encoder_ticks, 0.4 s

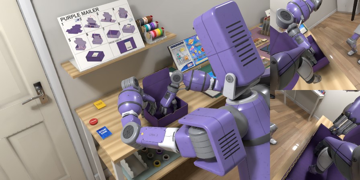R joints 84 22 -53 75 72 -83 -50, 550 -60 823, 1 -19 -98, 1 98 -19, 45, tips 15 17 124, 21 77 125, 4 77 125, -13 76 121. L joints 91 25 -50 74 79 -94 -52, 555 96 895, -4 19 -98, 3 98 19, 44, tips 15 -18 124, 21 -76 126, 4 -76 125, -12 -77 121. Torso joints 396. Base. Camera -283 614 1736, 72 -40 -56, -55 -83 -12
3001,2301,1446,2905,2872,1108,1479,45,15,17,124,21,77,125,4,77,125,-13,76,121,3083,2327,1483,2889,2952,984,1462,44,15,-18,124,21,-76,126,4,-76,125,-12,-77,121,396,0,0,2048

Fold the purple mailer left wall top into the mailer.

3004,2304,1442,2910,2868,1097,1484,44,15,17,124,22,75,126,4,77,125,-13,77,121,3080,2357,1490,2940,2948,986,1529,60,15,-9,124,21,-85,125,4,-92,126,-12,-86,121,396,0,0,2048
